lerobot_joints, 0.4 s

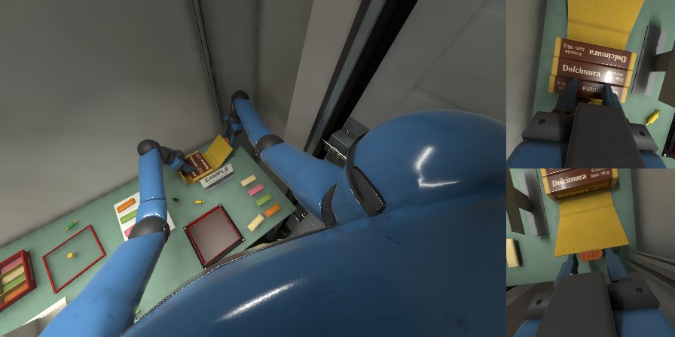R joints 9 50 42 23 -98 -105, 678 -223 81, -6 41 -91, 99 14 0, 53. L joints -12 37 59 24 -88 -70, 649 6 52, 6 -42 -91, -99 -13 0, 47. Torso joints 706. Base. Camera 89 -35 768, 46 -26 -85, -50 -87 0
{"right_j1.pos": 9.1, "right_j2.pos": 49.7, "right_j3.pos": 41.6, "right_j4.pos": 23.3, "right_j5.pos": -98.1, "right_j6.pos": -104.9, "right_grip.pos": 56, "left_j1.pos": -11.7, "left_j2.pos": 37.3, "left_j3.pos": 59.4, "left_j4.pos": 23.7, "left_j5.pos": -88.0, "left_j6.pos": -69.8, "left_grip.pos": 50, "t1.pos": 706.2, "forward.pos": 0.0, "left.pos": 0.0, "turn_left.pos": 0.0}

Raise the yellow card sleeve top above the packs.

{"right_j1.pos": 8.4, "right_j2.pos": 43.1, "right_j3.pos": 58.4, "right_j4.pos": 31.4, "right_j5.pos": -102.2, "right_j6.pos": -98.0, "right_grip.pos": 63, "left_j1.pos": -11.8, "left_j2.pos": 37.3, "left_j3.pos": 58.7, "left_j4.pos": 23.6, "left_j5.pos": -87.4, "left_j6.pos": -70.0, "left_grip.pos": 50, "t1.pos": 705.9, "forward.pos": 0.0, "left.pos": -0.2, "turn_left.pos": 0.0}
